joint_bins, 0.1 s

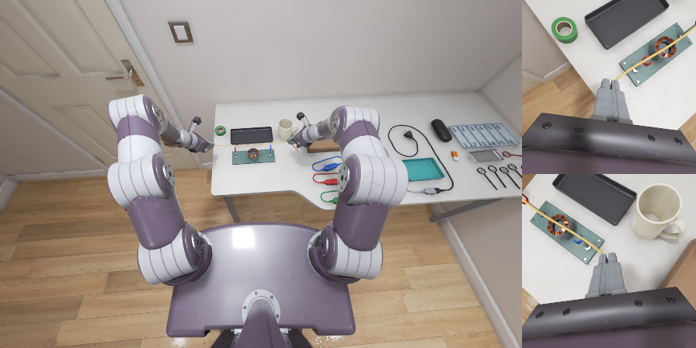R joints 8 41 47 58 73 32 60, 591 -149 133, 41 46 -79, 75 -66 0, 2. L joints 18 51 22 82 82 32 46, 571 233 131, 44 -40 -80, -66 -75 1, 2. Torso joints 783. Camera 9 0 861, 48 -1 -88, -1 -100 0

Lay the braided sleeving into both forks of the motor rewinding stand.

128 131 130 125 131 127 124 0 128 131 130 125 131 128 124 0 128
